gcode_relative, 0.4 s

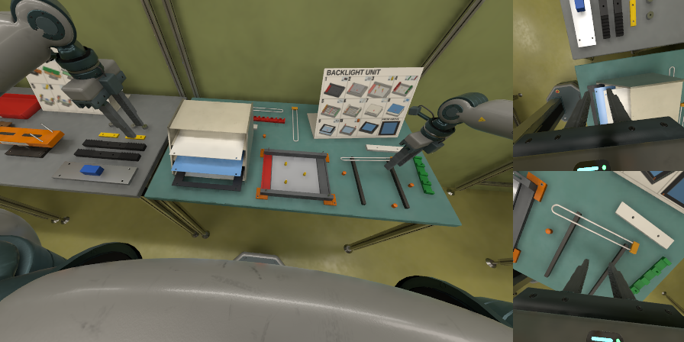R 561 -496 83, 0 1 -100, 41 -91 -1, 47. L 477 418 267, 0 0 -100, 100 0 0, 40. Base. Head 6 57. Camera 124 7 636, 54 5 -84, 10 -100 0

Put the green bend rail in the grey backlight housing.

T1 G91 G1 X10.2 Y-94.5 Z0.1 A0.0 B0.1 C-17.0 S52.9
T2 G91 G1 X0.1 Y-0.4 Z0.1
